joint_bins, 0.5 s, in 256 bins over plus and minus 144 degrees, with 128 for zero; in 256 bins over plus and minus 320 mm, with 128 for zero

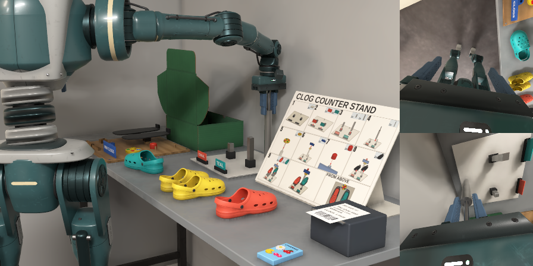R joints 87 69 -108 44 -75 75 -57, 429 -661 974, 0 0 -100, -49 87 0, 28. L joints 107 24 -100 132 -81 77 -75, 271 51 1077, 0 0 -100, 0 -100 0, 110. Torso joints 493. Base. Camera -1431 -455 1294, 98 1 -21, 1 -100 -1

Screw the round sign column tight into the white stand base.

129 128 127 128 129 128 76 73 128 128 128 128 128 128 128 255 127 128 128 128
